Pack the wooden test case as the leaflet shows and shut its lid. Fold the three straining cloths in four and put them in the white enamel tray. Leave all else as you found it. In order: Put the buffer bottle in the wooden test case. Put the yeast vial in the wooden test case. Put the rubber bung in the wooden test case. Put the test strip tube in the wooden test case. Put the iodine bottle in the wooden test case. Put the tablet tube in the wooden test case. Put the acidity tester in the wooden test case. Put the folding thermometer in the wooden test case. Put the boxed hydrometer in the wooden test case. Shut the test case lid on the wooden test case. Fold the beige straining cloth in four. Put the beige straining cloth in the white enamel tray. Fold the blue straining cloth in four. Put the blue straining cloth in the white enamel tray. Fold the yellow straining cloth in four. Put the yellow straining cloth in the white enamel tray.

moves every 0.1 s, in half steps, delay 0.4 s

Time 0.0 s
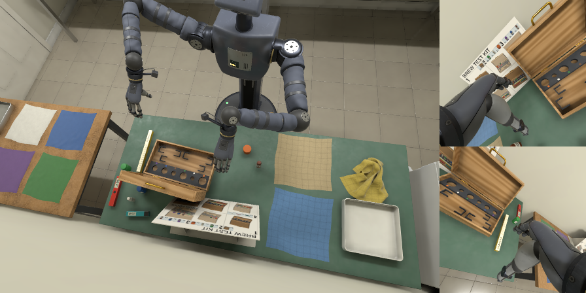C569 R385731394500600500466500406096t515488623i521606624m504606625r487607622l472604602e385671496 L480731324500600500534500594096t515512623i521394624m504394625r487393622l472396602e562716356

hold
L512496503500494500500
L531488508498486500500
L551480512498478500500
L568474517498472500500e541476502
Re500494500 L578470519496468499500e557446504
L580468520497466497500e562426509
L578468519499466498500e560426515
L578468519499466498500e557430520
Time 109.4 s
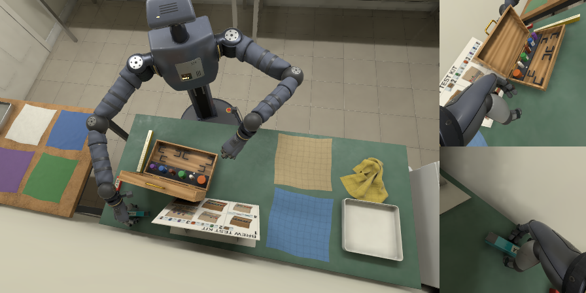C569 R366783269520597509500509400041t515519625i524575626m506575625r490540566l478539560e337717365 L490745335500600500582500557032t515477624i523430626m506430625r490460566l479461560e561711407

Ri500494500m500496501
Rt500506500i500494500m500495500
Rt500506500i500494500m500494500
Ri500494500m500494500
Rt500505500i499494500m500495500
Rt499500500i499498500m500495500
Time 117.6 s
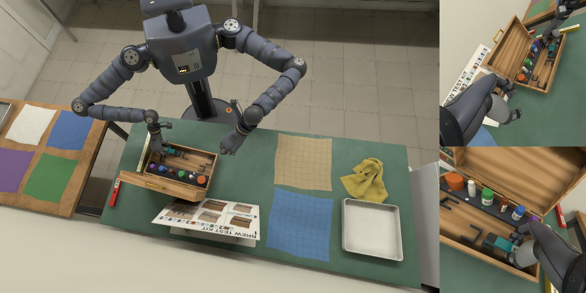C569 R401778352522597502470509405019t516530625i524563626m506564625r490543556l478542551e320710384 L490731335500600500582500557032t515477624i523430626m506430625r490460566l479461560e561697407

R500502502
R498502501
R498502501
R500504502
R502504500
R500504500
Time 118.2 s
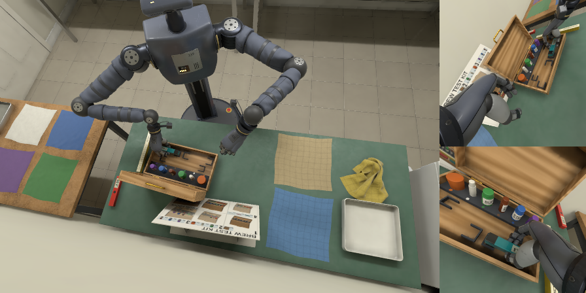C569 R401778352522597502471509405019t515530625i524563626m506564625r490543556l478542551e320710385 L490731335500600500582500557032t515477624i523430626m506430625r490460566l479461560e561697407

R500504500
R500506500
R500506500
R500506500
R500506500
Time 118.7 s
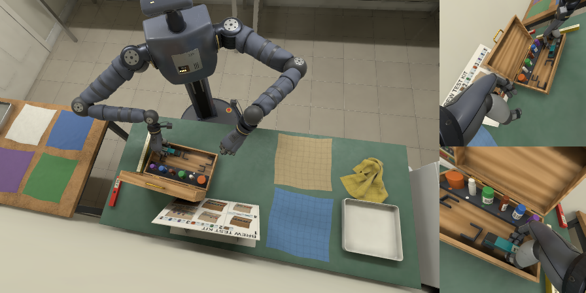C569 R401779353522597502470509405019t515530625i524563626m506564625r490543556l478542551e320710385 L490731335500600500582500557032t515477624i523430626m506430625r490460566l479461560e561697407

R500500500
hold
hold
hold
hold
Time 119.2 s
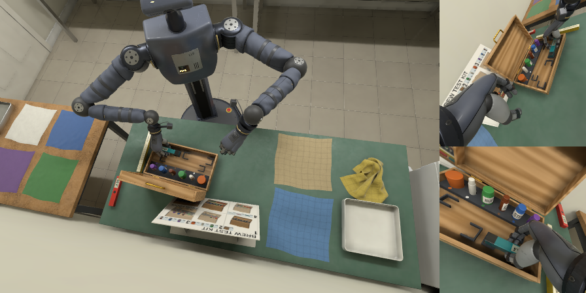C569 R401780353522597502471509405019t516530625i524563626m506564625r490543556l478542551e320710385 L490731335500600500582500557032t515477624i523430626m506430625r490460566l479461560e561697407

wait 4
R502500500
hold
R502500500499498498500
R500502500
R500504500500500500500
R500504500
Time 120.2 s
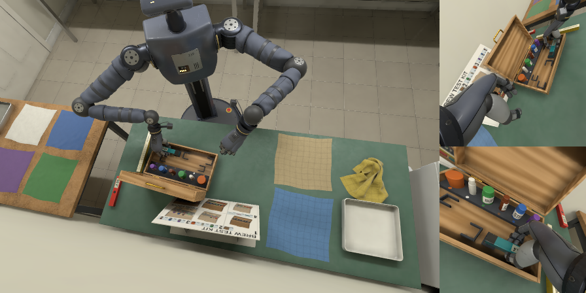C569 R401780353522598503470509405019t515530625i524563626m506564625r490543556l478542551e320710384 L490731335500600500582500557032t515477624i523430626m506430625r490460566l479461560e561697407

R500504500
R500506500
R500508500
R500500500
Ri498488496m500493498
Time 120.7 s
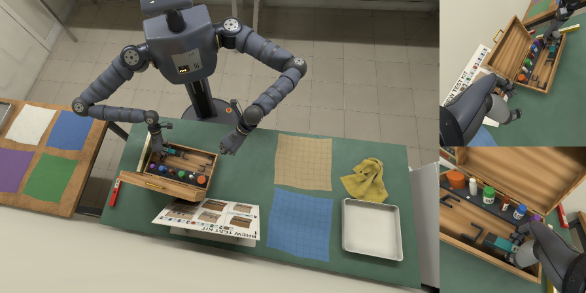C569 R401780352523597502471509405019t516530625i524563626m506564625r490543556l478542551e320710385 L490731335500600500582500557032t515477624i523430626m506430625r490460566l479461560e561697407

hold
hold
hold
hold
hold
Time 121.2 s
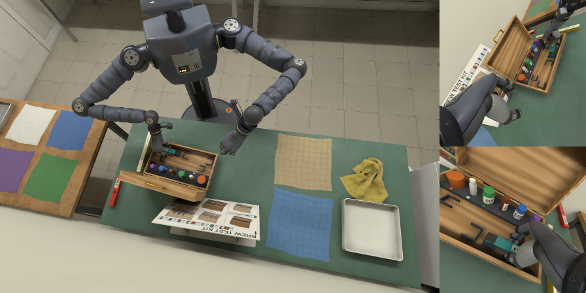C569 R401780352523597502471509405019t516530625i524563626m506564625r490543556l478542551e320710385 L490731335500600500582500557032t515477624i523430626m506430625r490460566l479461560e561697407

hold
R500500502500502500500
hold
R501500502
hold
R500502502t500518494
hold
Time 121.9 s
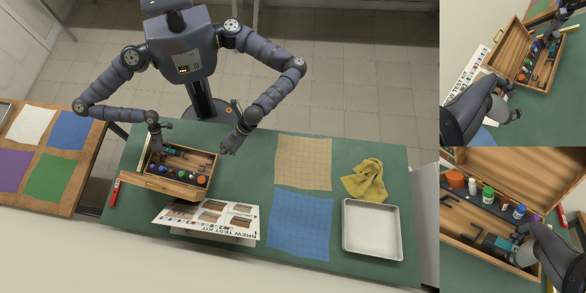C569 R401780353522597502470509405019t516530625i524563626m506564625r490543556l478542551e320711385 L490731335500600500582500557032t515477624i523430626m506430625r490460566l479461560e561697407

R500504502
hold
R500506502
hold
R500508502
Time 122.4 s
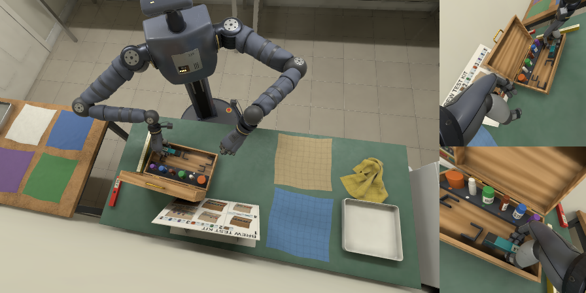C569 R401780353522597502470509405019t516530624i524564626m506564625r490543556l478542551e320711385 L490731335500600500582500557032t515477624i523430626m506430625r490460566l479461560e561697407

R500500500
hold
hold
hold
hold
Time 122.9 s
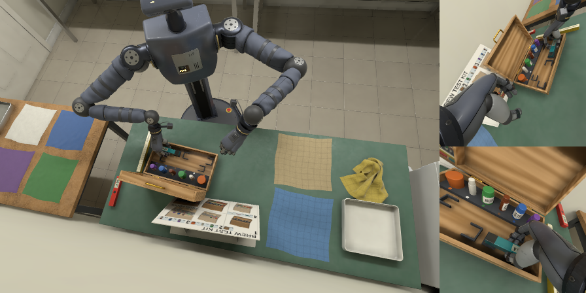C569 R401780353523597502470509405019t516530624i524564626m506564625r490543556l478542551e320711385 L490731335500600500582500557032t515477624i523430626m506430625r490460566l479461560e561697407

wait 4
R500498500500498500500
hold
R502498499
R502500499
R500502500
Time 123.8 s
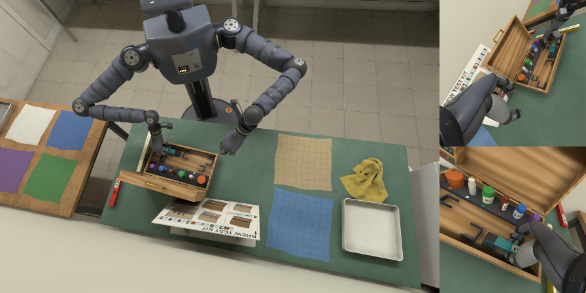C569 R401780353522597502470509405019t516530624i524564626m506564625r490543556l478542551e320711385 L490731335500600500582500557032t515477624i523430626m506430625r490460566l479461560e561697407

R500504500
hold
R500502500
R500504502
R501504502
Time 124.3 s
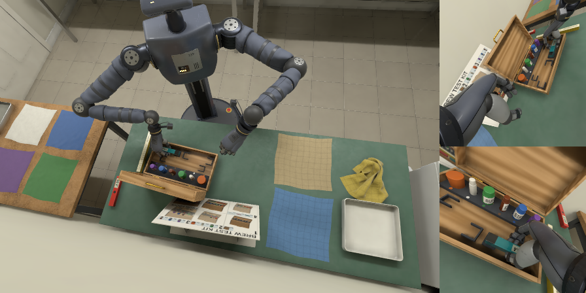C569 R401780352522597502471509405019t515530624i524564626m506564626r490543556l478542551e320711385 L490731335500600500582500557032t515477624i523430626m506430625r490460566l479461560e561697407

R502504500500498500500
hold
hold
R500502500t501513497i499491498m500494498
Rt500504499i500497499m500498499
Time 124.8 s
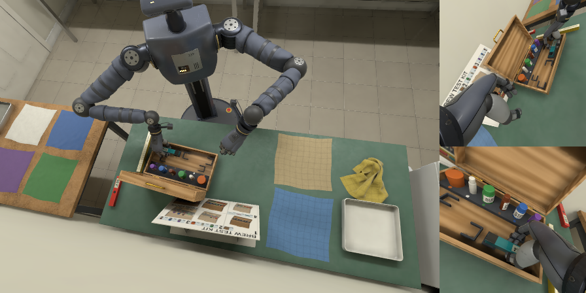C569 R401781352522597502471509405019t515530624i524563626m506564626r490543556l478542551e320711385 L490731335500600500582500557032t515477624i523430626m506430625r490460566l479461560e561697407

Rt500499500i500501500m500501500
Rt500498500i500502500m500503500
Rt500498500i500503500m500504500
Rt500497499i500504499m500505500
Ri500503500
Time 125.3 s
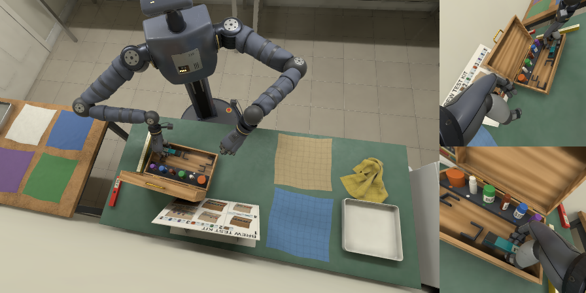C569 R402781352522597502472509405021t515529625i524564626m506564626r490543556l478542551e320711385 L490731335500600500582500557032t515477624i523430626m506430625r490460566l479461560e561697407

Rt500496500m500505501
Rt500495500m500506501
Rt499495501m499507502
Rt499494501
Rm500508502
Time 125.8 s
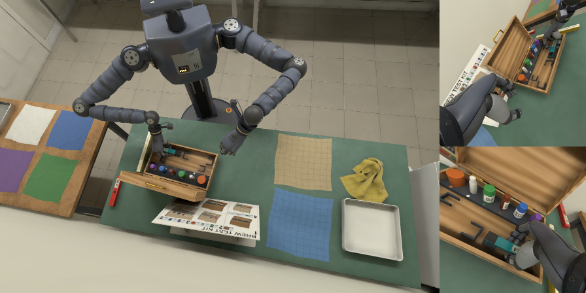C569 R402781352522597502472509405025t515528623i524569626m506566624r490543556l478542551e320711385 L490731335500600500582500557032t515477624i523430626m506430625r490460566l479461560e561697407

Rt500494501m500508502
R500502502t500493501
R500492502m500509503
R500480502t500493501
R498464500
R498454500t500497500m500497499
R500450500t500503499i500501499m500494498r500499502l500499501
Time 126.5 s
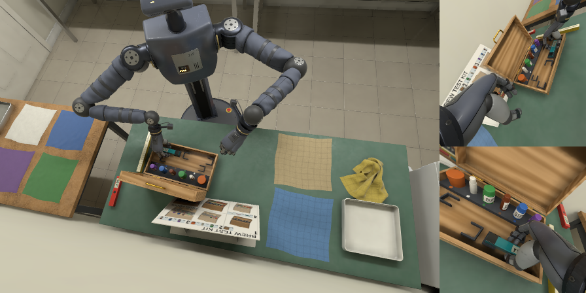C569 R402781352522597502472509405027t515526624i524569626m506568625r490543556l478542551e320711385 L490731335500600500582500557032t515477624i523430626m506430625r490460566l479461560e561697407

R500452498t500505499i500500499r500498506l500500503
R499464498m501497499r500499504l500499504
R500476500r500497504
R500488500r500498504l501498504
hold
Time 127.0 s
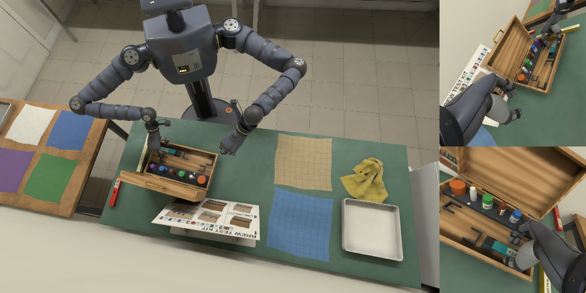C569 R401771352523597503472509405035t515520625i524569626m506572626r490543556l478541551e319707386 L490731335500600500582500557032t515477624i523430626m506430625r490460566l479461560e561697407

R500500500l501499503
Rr500500502
R498500500t500495500i500505500m500505500
R483496496500494502500t500492500i500508500m500507500r500501501l500500501
R463492491500484502500
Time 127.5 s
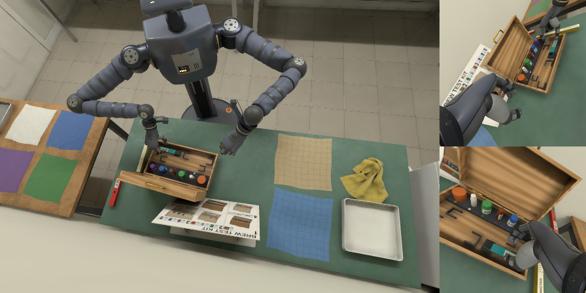C569 R401765352522597503472509405030t515524624i524569625m507569625r490540564l478539557e318705386 L490731335500600500582500557032t515477624i523430626m506430625r490460566l479461560e561697407

R443488488499476504500
R432486485501470506500
R426486484501468506500
R426484484499466504500
R426484482499466504500
R426484482499466506500
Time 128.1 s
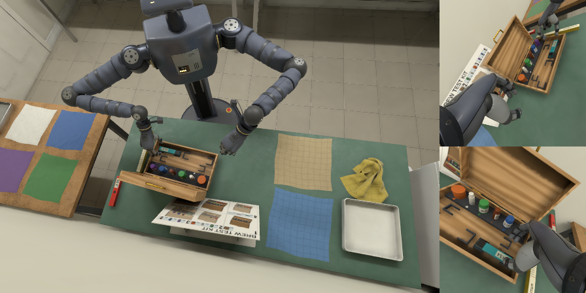C569 R394764350520598505482508402044t515517624i524577625m507576625r490540566l479539560e312699395 L490731335500600500582500557032t515477624i523430626m506430625r490460566l479461560e561697407

R428488482501466506500
R433490479501468506500e496488532
R438494477499468506500
R443498474497466505500
R447502473496466507500
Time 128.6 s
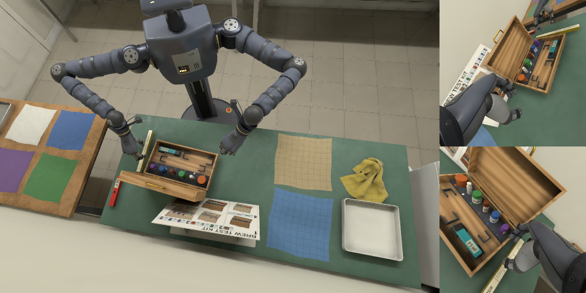C569 R373760346513599510513508401045t515517624i524577625m507576625r490540566l479539560e305687416 L490731335500600500582500557032t515477624i523430626m506430625r490460566l479461560e561697407

R452504470496466507500
R455506466499466506500
R457506467499466506500
R457508467497466505500
R454508468496466507500
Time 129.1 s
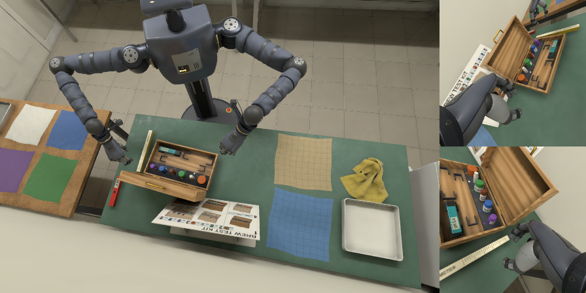C569 R355759339504599511542508410045t515517624i524577625m507576625r490540566l479539560e304685421 L490731335500600500582500557032t515477624i523430626m506430625r490460566l479461560e561697407

R454508468496466507500
R457506467497466505500
R459510465497466505500
R464512460496466507500
R473518452496468507500
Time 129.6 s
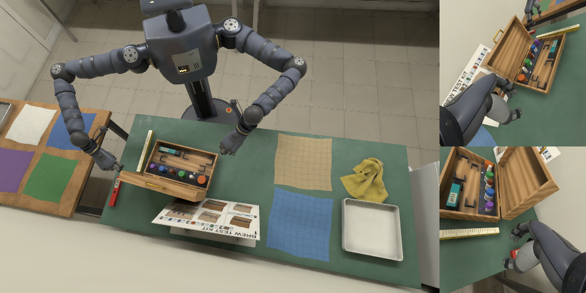C569 R342761330495600508568509428045t515517624i524577625m507576625r490540566l479539560e305688414 L490731335500600500582500557032t515477624i523430626m506430625r490460566l479461560e561697407

R483524444497468505500
R493530436495468503500
R500534432495468503500
R504532435495470503500
R506528442495476503500
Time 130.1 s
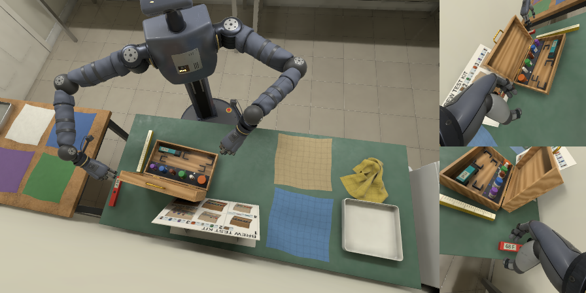C569 R332764319488599502587511452045t515517624i524577625m507576625r490540566l479539560e309693402 L490731335500600500582500557032t515477624i523430626m506430625r490460566l479461560e561697407

R505522454498482501500
R502516467498486501500
R500508484498492501500
R499502496
hold
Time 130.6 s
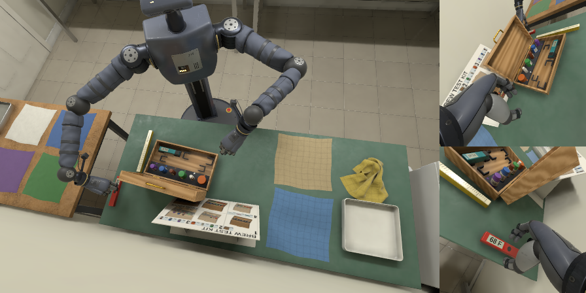C569 R332772301487599495597512478045t515517624i524577625m507576625r490540566l479539560e321703380 L490731335500600500582500557032t515477624i523430626m506430625r490460566l479461560e561697407

hold
hold
hold
R500504500
R500510500
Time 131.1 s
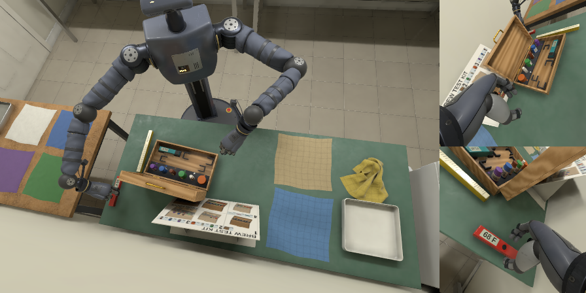C569 R332775296487599493598512485045t515517624i524577625m507576625r490540566l479539560e327706374 L490731335500600500582500557032t515477624i523430626m506430625r490460566l479461560e561697407

R500514498
R500518498
R502520500
R502520500
R500518500
R500518500
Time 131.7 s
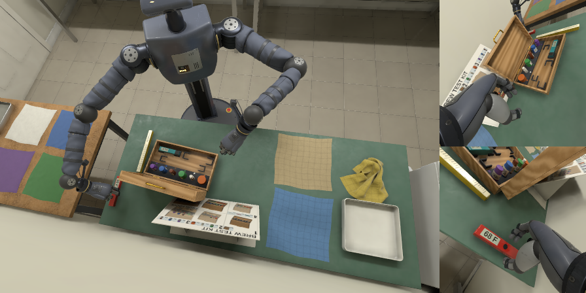C569 R332776296487599493598512485045t515517624i524577625m507576625r490540566l479539560e328707374 L490731335500600500582500557032t515477624i523430626m506430625r490460566l479461560e561697407

R500516500e505500495
R500510500
hold
hold
hold
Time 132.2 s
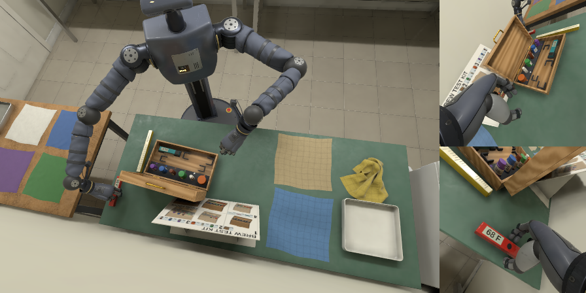C569 R332782296487599493598512485045t515517624i524577625m507576625r490540566l479539560e330710372 L490731335500600500582500557032t515477624i523430626m506430625r490460566l479461560e561697407

Rt500505501i500496501m500495500
hold
Rt500505500i500495500m500495500
Rt500506500i500493500m500495500
Rt500505500i500493500m500495500
Rt500505500i500494500m500494500
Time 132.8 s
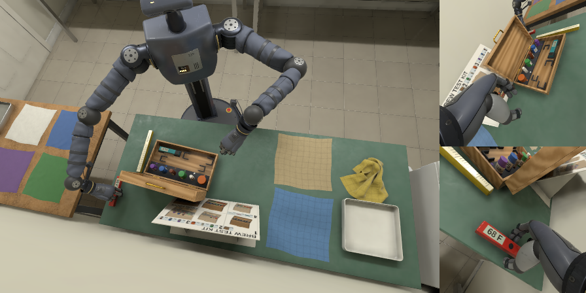C569 R332783296487599493598512485043t515518624i524576625m507575625r490540566l479539560e331709372 L490731335500600500582500557032t515477624i523430626m506430625r490460566l479461560e561697407

Rt500505500i499493500m500494500
Rt500502499i499497499m500499499
Rt501510497i499495498m499497498r500500499l500500499
Rt502518495i499492497m499494497r500500497l501500497
R502500500t502522494i499489497m499491497
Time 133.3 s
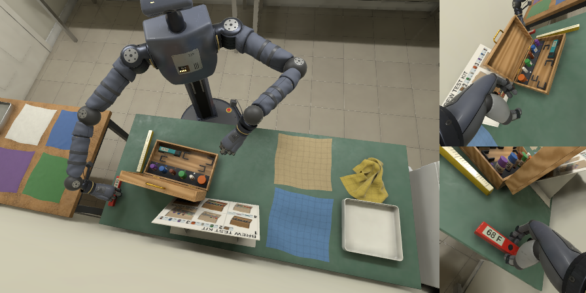C569 R332783296487599493598512485027t515525625i524567626m507567626r490540566l479539560e331709372 L490731335500600500582500557032t515477624i523430626m506430625r490460566l479461560e561697407

Rr500500497l501501497
Rr500500497
Rm500490496l500500498
Rr500500497l500500498
hold
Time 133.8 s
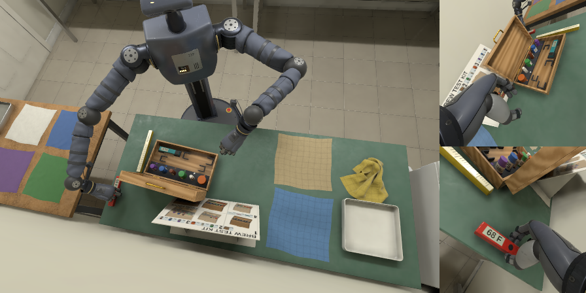C569 R332783296487599493598512485024t515527624i524565626m506565625r490540563l479539557e331709372 L490731335500600500582500557032t515477624i523430626m506430625r490460566l479461560e561697407

Rr500501497l500501498
R500496500
R500482502
R499462504r499501499l500501498
R501442506
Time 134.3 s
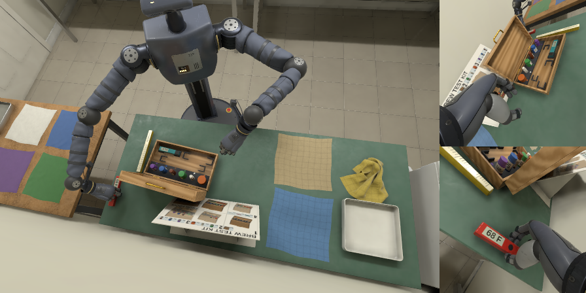C569 R332783296487599493598512485023t514527624i524565626m506565625r490540559l479540554e331709372 L490731335500600500582500557032t515477624i523430626m506430625r490460566l479461560e561697407

R502432511
R502434519500502500500r500501499
R501446531500508500500
R501460548500516500500
R500472560500522500500
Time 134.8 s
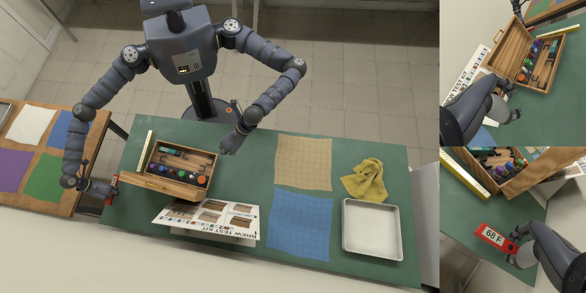C569 R332774297487599493598512485023t514527624i524565626m506565625r490542557l478541551e327706374 L490731335500600500582500557032t515477624i523430626m506430625r490460566l479461560e561697407

R501478570500524500500
R505482573500524500500
R510484568500524498500
R515486563500524498500
R522490555502526500500
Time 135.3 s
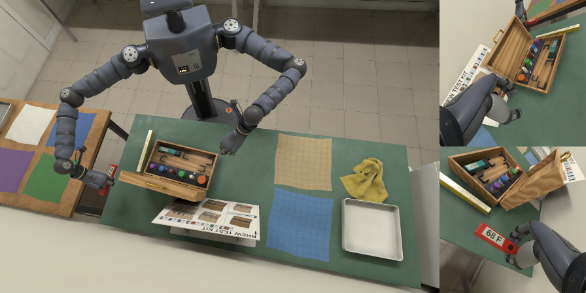C569 R332762309485599495595513472023t514527624i524565626m506565625r490542556l478541551e314698390 L490731335500600500582500557032t515477624i523430626m506430625r490460566l479461560e561697407

R530490546500526500500
R540492539500528498500
R548494532500528498500
R556496524500528498500
R562498517500530498500
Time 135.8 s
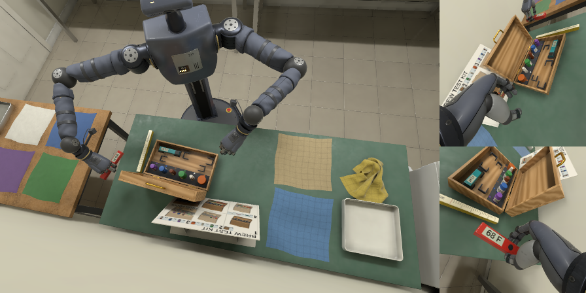C569 R336758326484599498585513449023t514527624i524565626m506565625r490542556l478541551e306690410 L490731335500600500582500557032t515477624i523430626m506430625r490460566l479461560e561697407

R564498516500530500500
R566498516500530500500
R566498516500530498500
R564498516500530498500
R565498514500530500500
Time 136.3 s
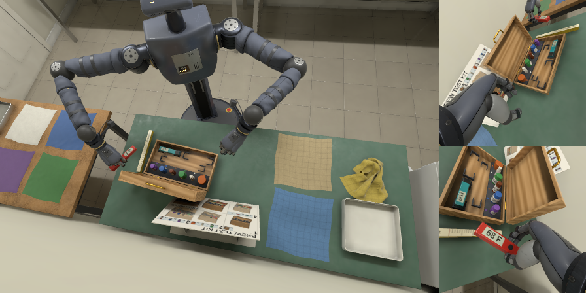C569 R351757334485599502569512428023t514527624i524565626m506565625r490542556l478541551e305686417 L490731335500600500582500557032t515477624i523430626m506430625r490460566l479461560e561697407

R563498513500530500500
R564498516500530500500
R564500516500530500500
R565500514500530500500e525526432
R567500510500530498500
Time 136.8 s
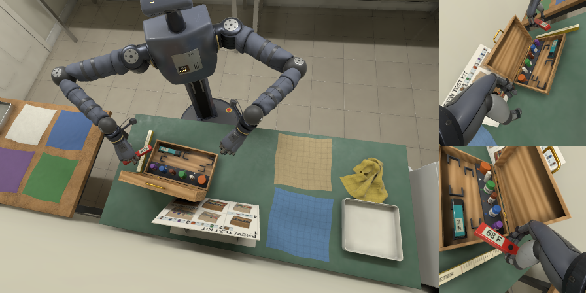C569 R369757338486599506546512412023t514527624i524565626m506565625r490542556l478541551e306689411 L490731335500600500582500557032t515477624i523430626m506430625r490460566l479461560e561697407

R568500506500528500500
R570506509502526500500
R571506505500522500500
R572508501500520500500
R572508499500520500500
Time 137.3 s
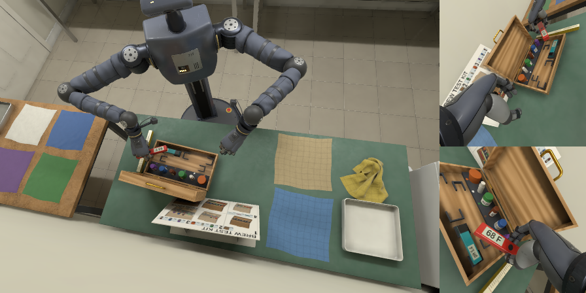C569 R387757342489599509520512403023t514527624i524565626m506565625r490542556l478541551e312696395 L490731335500600500582500557032t515477624i523430626m506430625r490460566l479461560e561697407

R573510497500520500500
R575510496500520500500t503520494i498489496
R575510496500518500500e586528445
R575510496500518500500e586522451
R573510495500520500500e589518458
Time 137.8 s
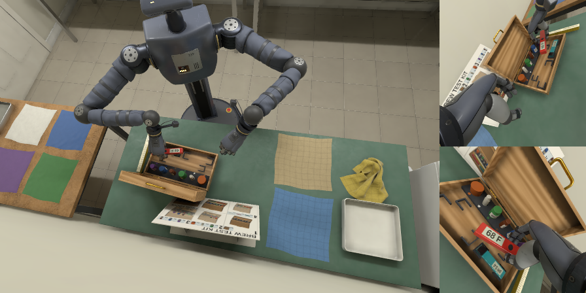C569 R407759343491599512499512401023t514527624i524565626m506565625r490543556l478541551e329706373 L490731335500600500582500557032t515477624i523430626m506430625r490460566l479461560e561697407

R573512497500520500500e588504462
R569516496498518500500e583486465
R554528497498514500500e566486475
R539540499500508498500e544508490
R520550501e527520500
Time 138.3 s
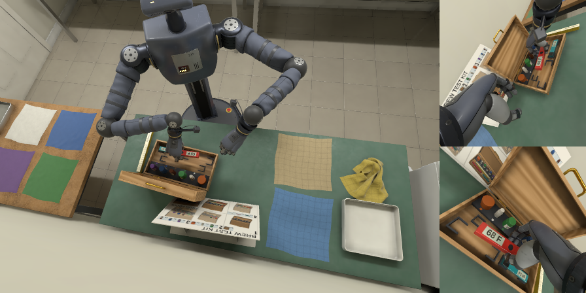C569 R428762341493599514480512403023t515527624i524565625m506565625r490543556l478541551e353714358 L490731335500600500582500557032t515477624i523430626m506430625r490460566l479461560e561697407

R508554502500500500500
R503544503
R501532502
R501516502
R500504500
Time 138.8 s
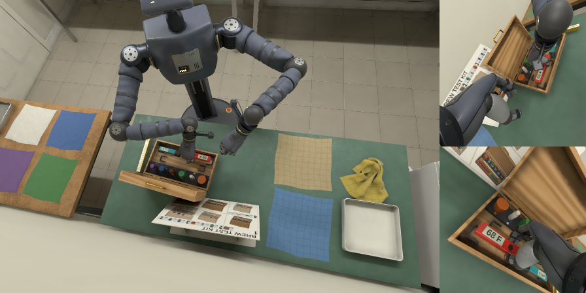C569 R439773341494599514471512405023t515527624i524565625m506565625r490543556l478541551e368714353 L490731335500600500582500557032t515477624i523430626m506430625r490460566l479461560e561697407

hold
hold
hold
hold
hold
R500498500
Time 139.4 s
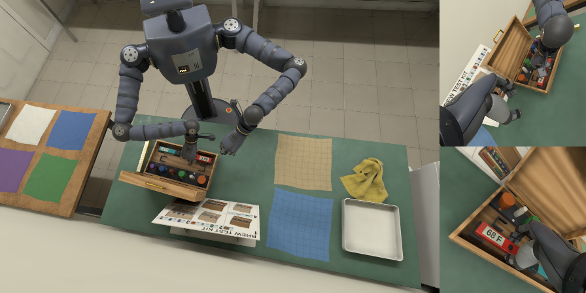C569 R440779341494599514471512405023t515527624i524565625m506565625r490543556l478541551e369718354 L490731335500600500582500557032t515477624i523430626m506430625r490460566l479461560e561697407

R502498499
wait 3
R500502500
hold
R500504500
R500504500
hold
R500502502
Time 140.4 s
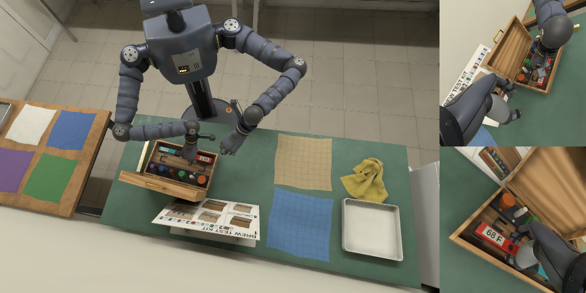C569 R440779341494599514471512405023t515527624i524565625m506565625r490543556l478541551e370718354 L490731335500600500582500557032t515477624i523430626m506430625r490460566l479461560e561697407

R500504500
R500504500
R500502500
R500502500
hold
